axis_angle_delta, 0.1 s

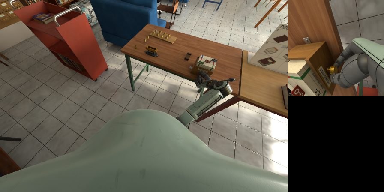R 626 -445 44, 99 11 -5, -4 -8 -100, 3, tips 16 41 148, 21 73 149, 8 53 77, -13 50 69. Base. Camera 97 1 631, 49 0 -87, 0 -100 0

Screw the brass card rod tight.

position: -0.6 -0.4 0.1; rotation: -0.60 -0.02 -0.80 0.3; gripper: 0.4; thumb: 0.0 -0.1 0.0; index: 0.0 0.1 0.0; middle: 0.0 0.0 0.2; ring: 0.0 0.0 0.1
base: 0.0 0.0 -0.1
